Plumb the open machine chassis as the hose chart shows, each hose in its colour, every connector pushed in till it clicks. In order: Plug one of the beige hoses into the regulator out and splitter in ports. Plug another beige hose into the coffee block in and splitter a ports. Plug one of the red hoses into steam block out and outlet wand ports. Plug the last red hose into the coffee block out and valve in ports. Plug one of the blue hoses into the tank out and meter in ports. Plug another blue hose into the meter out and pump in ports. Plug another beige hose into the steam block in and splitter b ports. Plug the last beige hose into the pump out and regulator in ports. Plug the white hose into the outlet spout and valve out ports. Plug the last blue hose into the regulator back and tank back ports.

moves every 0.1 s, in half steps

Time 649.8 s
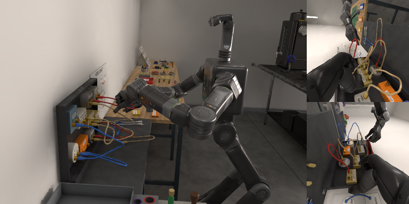C517 R467628619418555484495465406056t515498624i515595625m507543574r490540566l478539560e548618715 L460605557429569514480500402013t518473606i517433607m506457575r490459566l478461559e548587484

R509536524531490488500e488474513
R512532524528488489500e489476512
R515528521526488489500e490480510
R514522518523488492500e491482508
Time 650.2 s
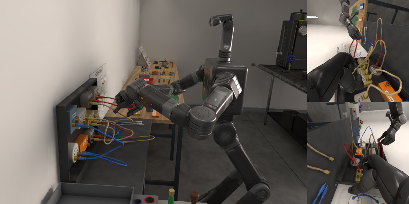C517 R469635624424564490501486401056t515498624i515595625m507543574r490540566l478539560e546614718 L460605557429569514480500402013t518473606i517433607m506457575r490459566l478461559e548587484

R514520515520488493500e494484508
R512514514515490494500e495486506
R512510511512492494500e495488506
R510508510508494496500e496492505
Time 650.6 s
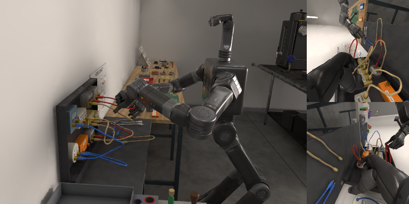C517 R472639627427568493508498400056t515498624i515595625m507543574r490540566l478539560e545611719 L460605557429569514480500402013t518473606i517433607m506457575r490459566l478461559e548587484

R508502506505494496500e498494503
Re499496502
R502498501
hold
